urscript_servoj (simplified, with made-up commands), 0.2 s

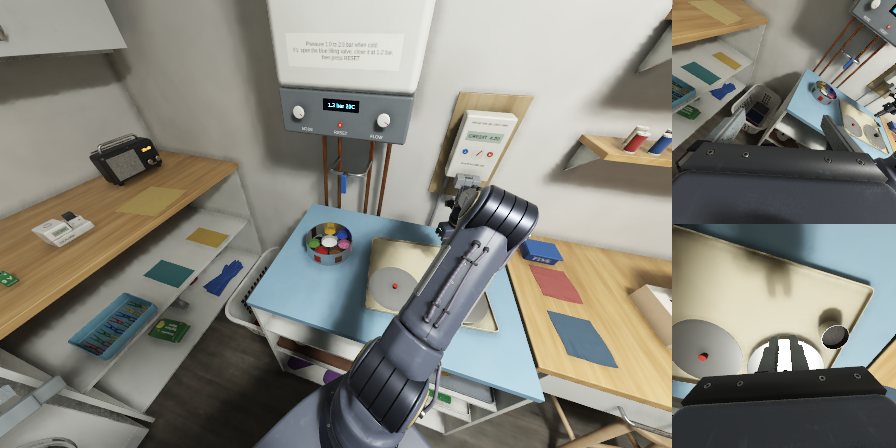R joints 84 29 15 69 -15 65 -35, 181 -716 883, 0 0 -100, -54 -84 0, 15. L joints 16 -9 -13 121 54 61 91, 395 230 1088, 58 -70 -41, -61 -71 35, 110. Torso joints 465. Base. Head -41 41. Camera 34 -57 1487, 56 -49 -66, -66 -75 0
right: servoj([1.4732, 0.4985, 0.2658, 1.2026, -0.2559, 1.1331, -0.6119])
right: rq_move(219)
left: servoj([0.2752, -0.1614, -0.2205, 2.1097, 0.9500, 1.0566, 1.5916])
left: rq_move(0)
set_torso([0.465])
set_base([0.000, 0.000, 0.0000])
set_head([-0.7204, 0.7212])

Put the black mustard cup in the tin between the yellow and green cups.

right: servoj([1.5460, 0.5730, 0.2661, 1.0734, -0.2342, 1.1721, -0.7512])
left: servoj([0.2751, -0.1618, -0.2201, 2.1100, 0.9499, 1.0557, 1.5922])
set_base([0.000, 0.000, 0.0003])
set_head([-0.7186, 0.7207])
